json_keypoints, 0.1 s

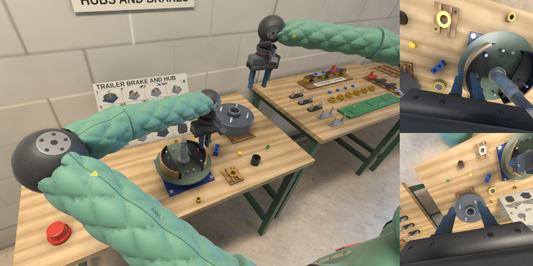R 731 -87 334, 0 0 -100, 8 100 0, 52. L 683 150 123, 0 0 -100, -5 100 0, 15. Base. Camera 99 456 757, 68 -33 -66, -39 -92 6
{"right": {"points": [731.9, -86.2, 454.5, 728.4, -122.3, 334.6, 734.3, -50.9, 334.4]}, "left": {"points": [683.5, 149.8, 243.2, 682.2, 167.0, 123.2, 684.1, 132.2, 123.3]}, "base": [0.0, 0.0, 0.000]}

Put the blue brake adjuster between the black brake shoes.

{"right": {"points": [731.4, -58.7, 404.5, 726.1, -86.9, 284.5, 736.7, -30.1, 284.6]}, "left": {"points": [701.0, 171.4, 277.2, 698.8, 200.9, 157.3, 692.4, 143.3, 157.3]}, "base": [0.0, 0.1, 0.000]}
